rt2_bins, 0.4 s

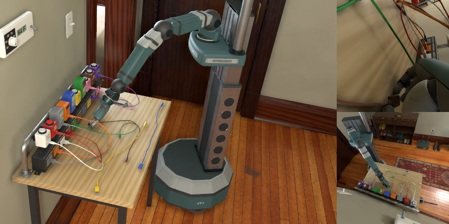R 700 369 -1, 43 -21 -87, 45 89 0, 13, tips 17 27 106, 17 67 107, 7 43 74. Base. Camera 753 2053 1216, -21 -81 -55, -98 18 11

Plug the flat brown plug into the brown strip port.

0 130 115 128 128 128 126 219 128 128 128 128 128 128 128 128 128 128 128 128
